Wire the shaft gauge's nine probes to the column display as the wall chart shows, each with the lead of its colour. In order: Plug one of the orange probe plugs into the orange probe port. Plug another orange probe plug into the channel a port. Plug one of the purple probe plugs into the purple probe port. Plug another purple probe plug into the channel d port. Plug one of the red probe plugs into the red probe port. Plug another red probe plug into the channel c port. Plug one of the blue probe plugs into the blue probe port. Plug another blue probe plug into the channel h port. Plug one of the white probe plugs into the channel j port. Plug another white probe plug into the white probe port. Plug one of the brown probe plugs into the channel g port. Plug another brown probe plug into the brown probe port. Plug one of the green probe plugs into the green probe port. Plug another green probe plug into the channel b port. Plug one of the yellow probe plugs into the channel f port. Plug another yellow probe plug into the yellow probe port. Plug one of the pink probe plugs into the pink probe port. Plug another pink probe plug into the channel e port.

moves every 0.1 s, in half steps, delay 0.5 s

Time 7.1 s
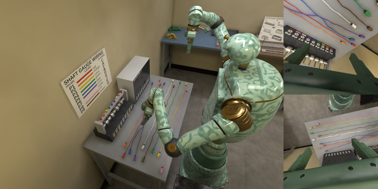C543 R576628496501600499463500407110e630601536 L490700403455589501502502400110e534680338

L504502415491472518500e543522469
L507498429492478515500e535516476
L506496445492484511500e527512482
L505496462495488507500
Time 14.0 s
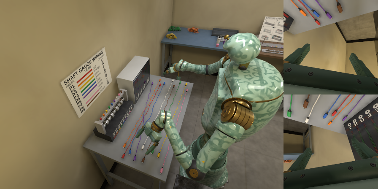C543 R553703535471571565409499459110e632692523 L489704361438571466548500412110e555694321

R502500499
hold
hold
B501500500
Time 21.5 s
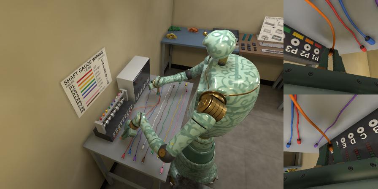C543 R509732516467576556414500449013e591698517 L453738397437576486521500402013e523690341

R452512447498460501500 L490502515500538500500
R461512467498466501500 L492502511503534501500
R472512483501474502500 L495502507503526501500
R486508496501484502500 L497500504500514500500
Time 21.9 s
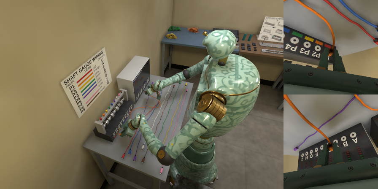C543 R499733499453576544432501427013e585695515 L451736401435576504493500400013e521685335

R497504502
hold
L502500499
R500498500
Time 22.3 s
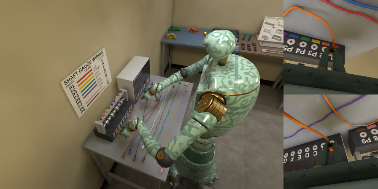C543 R489736488443577530454500411013e579692514 L449736405439576522466500406013e520681331

hold
R500506504 L501504502
R503516510 L500512509
R503524514 L501518513
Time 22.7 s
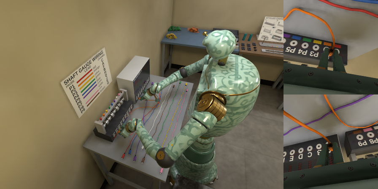C543 R487737487441576526461500408013e579691515 L449736405440576526460500408013e520680331

R503528514 L502520515
R501524511497500499500 L500518512
R497516506 L497512506
R490506508 L490506506
R483500507e485488497 L482502508
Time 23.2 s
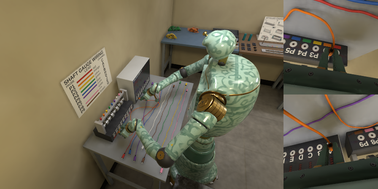C543 R487738488441576526460500408013e579691516 L449738406440576526461500408013e520681331

R475500509e479486496 L475500509
R470498512 L470498512
R473498513 L467502511500500500500
R478498510 L475502509
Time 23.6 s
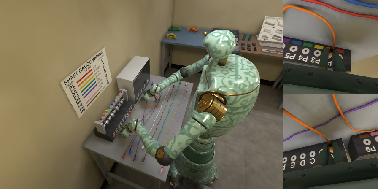C543 R487743491441577525460500408013e580692516 L448742408440576525461500408013e520683334

hold
hold
R483498507
R482498508
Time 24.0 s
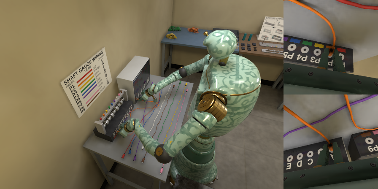C543 R484743492442577525460500408013e577689515 L445742410441576526460500408013e518683338

hold
hold
R493498504 L492500502
R502498499 L502498499
R504498500 L505498497
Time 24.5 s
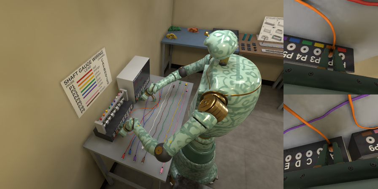C543 R483743493442578525460500408013e576689514 L445741410442577525460500408013e517683339

R504498500
hold
hold
R504498500502502499515 L503498498500500500515
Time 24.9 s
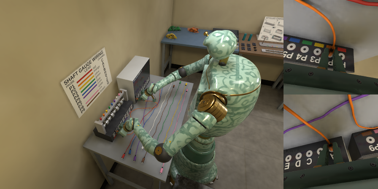C543 R483743493442577525460500408013e576689515 L445742410441577525460500408013e517683338

R504498500502500499510 L503498498500500500510
R503498498500500500500
hold
R503490498 L504490500
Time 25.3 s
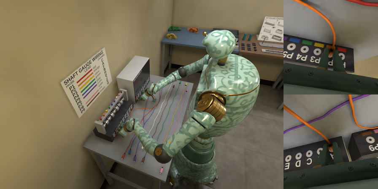C543 R483743493441577525460499408013e577690515 L445742410441576526460500408013e518683337

R513474495 L513474495
R523464496501506502500 L519466489500492500500e501486481
R529464502501514502500 L522470486500478500500
R530468513501520502500 L522476481500466500500
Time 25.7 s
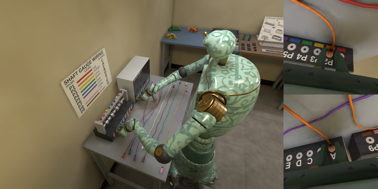C543 R483743493441577525460500408023e577690515 L445741409441576526460500408023e518683337

R533472527500524500500e515506510 L523478476500462500500
R535478538502524499500e517504514 L526480469498460501500
R535482547503524501500e519504514 L526484465498460501500
R533488550503524501500 L525488463500460500500
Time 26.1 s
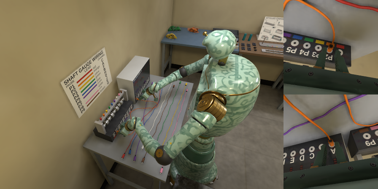C543 R486738492441576527458500409023e579690516 L448737408440576523464500407023e519681334

R529492552501524502500 L524494461500462500500
R526494552501524502500 L523496460498462501500
R526496554503524501500 L525498459498460501500
R526498554503522501500 L525498459500460500500e511516508
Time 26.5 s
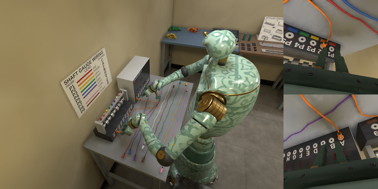C543 R493733498446576536444500417023e582691518 L453732403436576506490500400023e521684334

R523498554501522502500 L522500458500460500500
R523500554500524500500e513498511 L521502456499460498500
R523502554502524499500e510498510 L524504457499460498500
R523504554503522501500e510498510 L524504457497460499500
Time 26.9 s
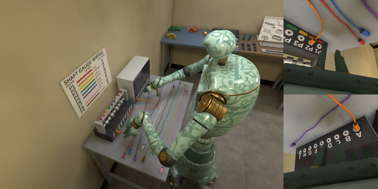C543 R499731508452575546431500428023e587693521 L458731394436576489517500402023e523687334

R524506555503522501500 L522506458498462501500
R522506556503524501500 L522506458500462500500
R520508553503524501500 L522508458499460498500
R520510553503522501500 L522508458497460499500
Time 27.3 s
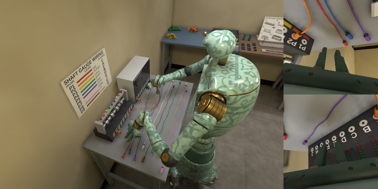C543 R504731520460574554420500440023e590693523 L463731386442576472544501410023e526690335

R520510553500522500500 L522512461498460501500e533536530
R520512553500522500500 L522514461500460500500e539540538
R520514553503524501500 L522516461500462500500e541540546
R519520551503524501500 L522518461497462499500e538534548
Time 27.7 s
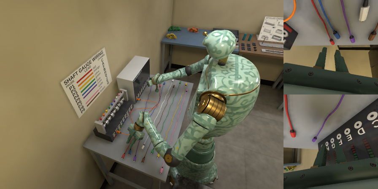C543 R508732531469573561411500454023e593693525 L467732377452577458567501426023e531695338

R517526548503522501500 L519522464497462499500e532528549
R512526539503520501500 L517524472500462500500e524522551
R508524523502520499500 L512522484500466500500e514516554
R505518509500514500500 L508516493498476501500e506510544
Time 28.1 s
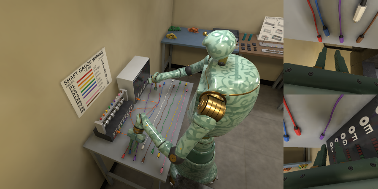C543 R512735542479572566405500469023e594693525 L471735369466577446585501447023e537702343

hold
R502502499500502500500 L503500501500498500500
L500498500
hold
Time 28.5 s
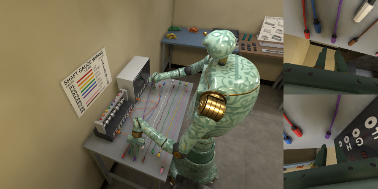C543 R515740552489571570401500485023e593693525 L475739362482577439596500472023e544708353

hold
L502500499
R501502502498500501500 L503502501
R499516507491508500500 L502516508498498501500
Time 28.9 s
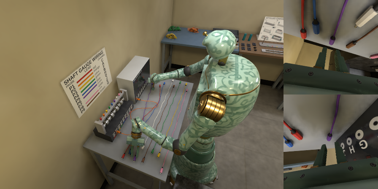C543 R516742552493571570401500490023e591694523 L476741362487577437598500480023e545710359

R498530513484514500500 L501530518498496501500e500502521
R497536511486510499500 L500534516500496500500e504504523
R500530504 L501530506e506504515
R502520499 L502520499e506502506
